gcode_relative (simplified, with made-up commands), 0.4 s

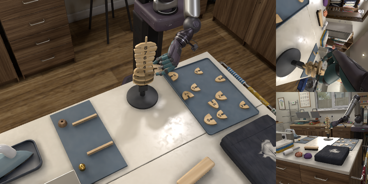R 463 -324 1062, -33 -78 -54, 92 -38 -1, 31, tips 14 16 124, 16 79 125, 6 45 63, -10 43 56, -22 41 51. Base. Camera 1198 -876 1950, -56 35 -75, 51 86 1

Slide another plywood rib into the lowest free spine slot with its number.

G91 G1 X-2.6 Y-7.7 Z1.9 A2.1 B-0.7 C0.0 S15.6
